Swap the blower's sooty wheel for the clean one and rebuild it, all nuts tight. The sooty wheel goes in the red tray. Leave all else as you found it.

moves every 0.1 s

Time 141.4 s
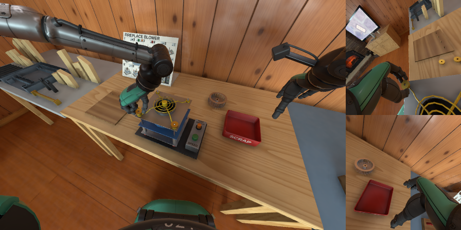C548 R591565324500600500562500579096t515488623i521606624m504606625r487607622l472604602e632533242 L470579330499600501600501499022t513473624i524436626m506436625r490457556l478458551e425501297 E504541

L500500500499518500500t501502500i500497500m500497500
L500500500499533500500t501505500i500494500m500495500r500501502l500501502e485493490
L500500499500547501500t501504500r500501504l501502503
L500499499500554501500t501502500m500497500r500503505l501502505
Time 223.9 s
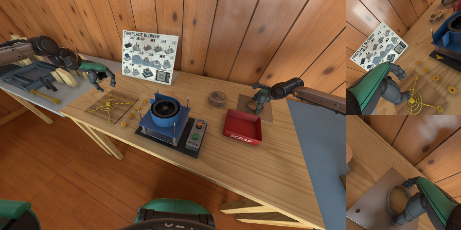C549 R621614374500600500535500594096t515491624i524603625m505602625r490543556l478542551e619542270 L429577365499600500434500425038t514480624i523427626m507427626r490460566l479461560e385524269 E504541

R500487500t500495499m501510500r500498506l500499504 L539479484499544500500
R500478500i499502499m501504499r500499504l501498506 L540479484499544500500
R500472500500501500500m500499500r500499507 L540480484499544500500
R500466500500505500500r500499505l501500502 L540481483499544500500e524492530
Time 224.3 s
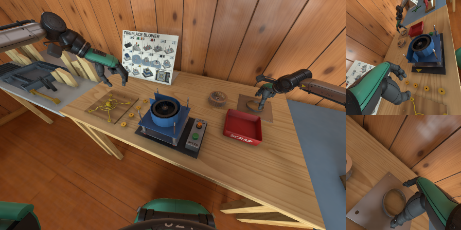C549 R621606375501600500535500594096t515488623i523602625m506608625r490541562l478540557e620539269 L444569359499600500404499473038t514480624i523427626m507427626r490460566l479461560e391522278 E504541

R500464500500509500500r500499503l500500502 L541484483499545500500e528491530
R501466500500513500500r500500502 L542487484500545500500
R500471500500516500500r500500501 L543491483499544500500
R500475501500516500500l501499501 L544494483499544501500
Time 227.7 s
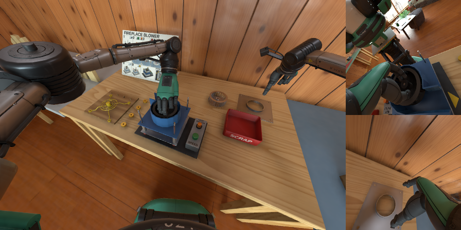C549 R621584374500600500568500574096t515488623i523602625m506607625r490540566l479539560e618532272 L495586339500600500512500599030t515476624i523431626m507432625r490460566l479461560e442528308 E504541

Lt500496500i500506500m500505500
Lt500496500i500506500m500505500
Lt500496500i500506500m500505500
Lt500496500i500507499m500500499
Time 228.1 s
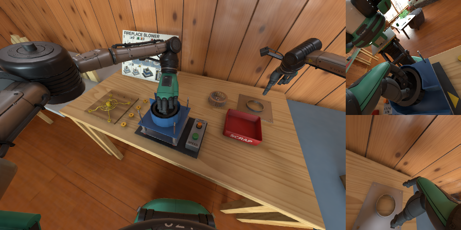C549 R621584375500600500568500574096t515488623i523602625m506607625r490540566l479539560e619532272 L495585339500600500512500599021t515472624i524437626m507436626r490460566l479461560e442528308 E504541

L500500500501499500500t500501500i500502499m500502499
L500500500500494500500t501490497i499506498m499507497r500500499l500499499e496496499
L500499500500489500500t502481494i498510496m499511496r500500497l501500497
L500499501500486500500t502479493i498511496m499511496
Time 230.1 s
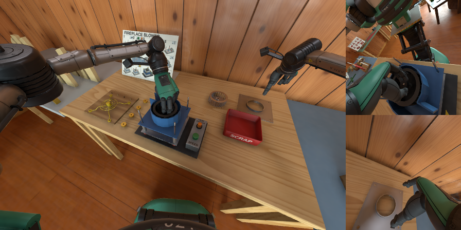C549 R621584375500600500568500574096t515488623i523602625m506607625r490540566l479539560e619532272 L494586339499600500458500591015t510469623i525441625m507436625r490458556l478458551e430528306 E504541

L501499500501494499500
L501499500501494500500
L501499500500495500500t514472488i496515494
L500499500500495500500
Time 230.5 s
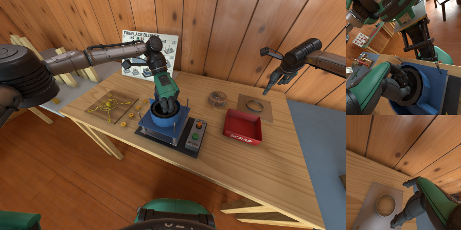C549 R621584375500600500568500574096t515488623i523602625m506607625r490540566l479539560e618532272 L495585339500600500453500588016t518469624i524439626m506438625r490457556l478458550e428528305 E504541

L498499500500495500500t504473489m499512494
L497499500500495500500t499474489m499510495
L497499499500495500500
Lt497474490i498518493
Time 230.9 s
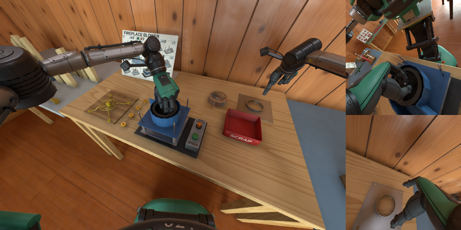C549 R621584374500600500568500574096t515488623i523602625m506607625r490540566l479539560e618532272 L495585339500600500445500584014t524468624i523438626m505440624r490457556l478458550e426529304 E504541

hold
Lt497474489
Lt496474489
Lt497480493i498513496m501507497
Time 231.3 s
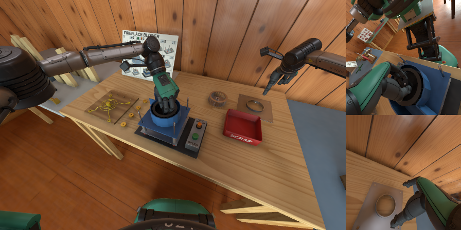C549 R621584374500600500568500574096t515488623i523602625m506607625r490540566l479539560e618532272 L495585339500600500445500583014t522469624i524438626m505440625r490457556l478458550e426529304 E504541

Lt500493498i499504499m500503499
L498499500500501500500t502500500i500499500m500501500
L498500500500502500500t502501500i500499500m500500499
L498500499500504501500t502502500i500499500m500499499e504495501
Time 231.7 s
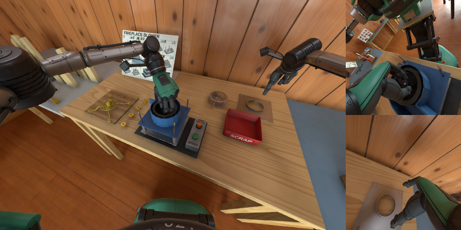C549 R621584375500600500568500574096t515488623i523602625m506607625r490540566l479539560e618532272 L495585339500600500446500584018t522470624i524436626m505438626r490457556l478458550e426529304 E504541

L498500499500509501500t501502500i500498500m500499499
L499499500500516500500t499505500i499494500m500495500r500501501l500501501
L500500500500526500500t496506500i500493499m501492500r500503503l501503503
L501500500500533501500t494505500i500495499r500502506l500501504
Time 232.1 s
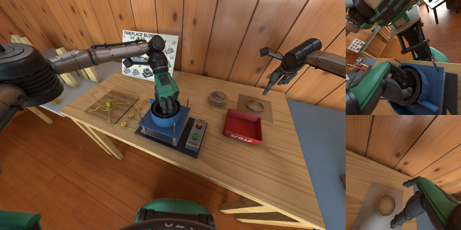C549 R621584375500600500568500574096t515488623i523602625m506607625r490540566l479539560e619532272 L495585339500600500467500594028t522475624i523431626m505433625r490459557l478459552e432528306 E504541

L501500499500535501500t494503500m501496500l501502504e529497505
L501500499500533501500m501499500r500500503l500501505
L500500499500522501500r500500502
Lr500500502l500499503
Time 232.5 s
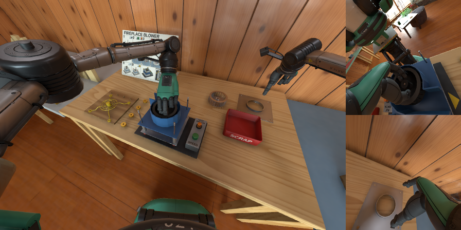C549 R621584374500600500568500574096t515488623i523602625m506607625r490540566l479539560e618532272 L495585339500600500508500600033t516477624i524429625m506430625r490460562l478461557e442528308 E504541

Lm501499501r500500502l501500502
Lt499500500r500500502
Lt499498500i500502500m500501500r500500502
Lt499496500i500504500m500505500r500500502
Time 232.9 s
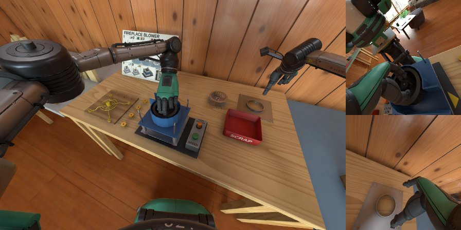C549 R621584374500600500568500574096t515488623i523602625m506607625r490540566l479539560e619532272 L495585339500600500512500599031t515477624i524430625m507430625r490460565l479461559e442528308 E504541

hold
L500499500t500496500i500504500m500505500
L500499500501499500500t500497500i500504500m500505500
L500499500501498500500t500497500i500504500m500505500
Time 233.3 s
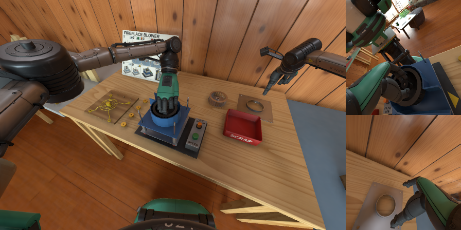C549 R621584374500600500568500574096t515488623i523602625m506607625r490540566l479539560e619532272 L495585339500600500511500599022t515472624i524435625m507436626r490460566l479461559e442527308 E504541

L500499500500497500500t500497500i500504500m499500500
L500500500500491500500t500501500i500504500
L500500500500482499500i500505500
L499500500500465499500t501493498i499502499m500506498r500500499e473500496
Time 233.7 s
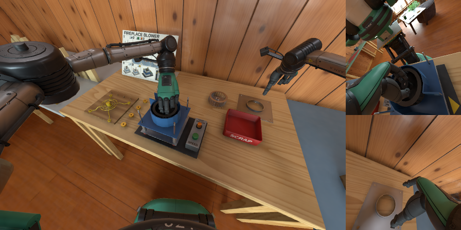C549 R621584374500600500568500574096t515488623i523602625m506607625r490540566l479539560e618532272 L495585339500600501490499599021t515473624i525438626m506435626r490460566l479461559e439528307 E504541

L499500501500449499500t501487497i499505498m500508497r500500497l500500498
L500500501500442499500t502484496i498506498m500509497l501500497e450498486
L500499501500440498500t501484495i498509497m500510496r500500497
L499499501500440498500t501483495i498510497m500511496r500500497l501499497e448492476
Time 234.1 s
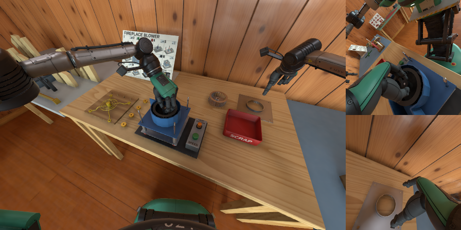C549 R621584375500600500568500574096t515488623i523602625m506607625r490540566l479539560e619532272 L495585339499600500418499558017t516469624i524437625m506437625r490460563l479461557e420527302 E504541

L499499501500441498500r500500497
L499499501500445498500r500500497l500500498
L500499501501451498500r500500497l500500498e476476479
L500499501501456499500
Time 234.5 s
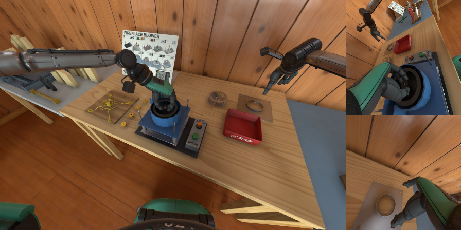C549 R621584375500600500568500574096t515488623i523602625m506607625r490540566l479539560e619532272 L495585339499600500400499491017t516469624i524438625m506438625r491460559l479461554e404520292 E504541

L500498501500461499500
L500499501500465499500r499499498l500499498
L500499500500466499500e503482496
L500499499500464500500e500502501
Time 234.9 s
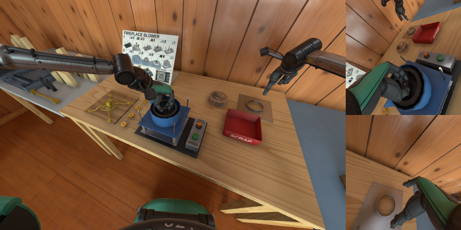C549 R621584375500600500568500574096t515488623i523602625m506607625r490540566l479539560e618532272 L495585339500600500420500440017t516469624i524438625m506438625r490459557l479460552e403510288 E504541

L500499500500461500500i498509497r500499499l500499499e500514506
L500499501500459499500
L500500500500452499500
L500500500500445499500r500498499l500499500e536493522
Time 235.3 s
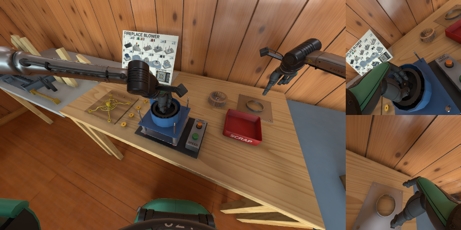C549 R621584375500600500568500574096t515488623i523602625m506607625r490540566l479539560e619532272 L495586339500600500481500402017t515469624i524438625m506438625r490459556l478459551e408514293 E504541

L500500500500441499500
L500500500500440500500e551496525
L500500500499440500500
L500500500499440500500e549507517
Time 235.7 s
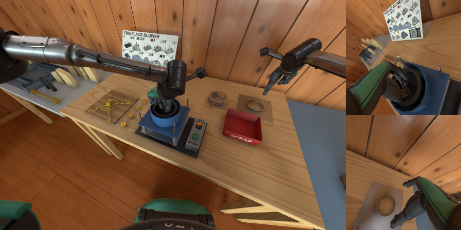C549 R621584375500600500568500574096t515488623i523602625m506607625r490540566l479539560e618532272 L495585339501600501555500416017t515470624i524438625m506438625r490457556l478458551e427513302 E504541

L500501500499440500500e549496510
L500500499499443500500e545489504
L500500499499462500500
L500500499499485500500
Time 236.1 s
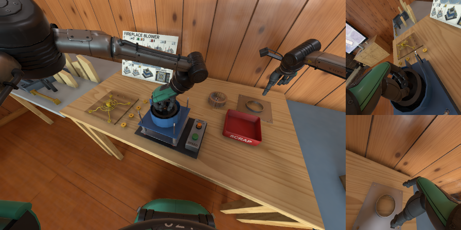C549 R621585375500600500568500574096t515488623i523602625m506607625r490540566l479539560e618532272 L494586339499600501598501479017t514470624i524438625m506438625r490457556l478458551e444512305 E504541

Lt502484495i498506498m500508496
Lt501488496i499505498m500507497
Lt501490497i499504499m500505498
Lt500496499i500502499m500502499
Lt500501500i499500500m500500501
L500500500500501500500t500501500i500499500m500499500
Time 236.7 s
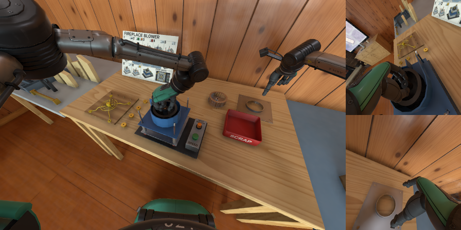C549 R621585375500600500568500574096t515488623i523602625m506607625r490540566l479539560e618532272 L495585339499600500598501479019t515471624i524437625m506437626r490457556l478458551e445512305 E504541

L500500500500503500500t500502500i500499500m500498500
L500500499500508500500t500502500i500498500m500498499
L500500500500516500500t500505500i500495500m500494500r500501501l500500501
L500500500500533500500t500505500i499493500m500493500r500502504l501502503e482487494
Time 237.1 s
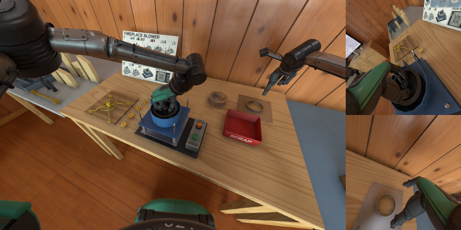C549 R621585375500600500568500574096t515488623i523602625m506607625r490540566l479539560e618532272 L495586339500600500592500461027t515475624i525433625m506433625r490458556l478458551e443511305 E504541

L499499500500550500500m500495500l501503504
L499498500500558500500i499498500r500501507l500501504
L499498500501559500500r500501505l500501502e453492484
L499500499501559501500r500501504l500500502
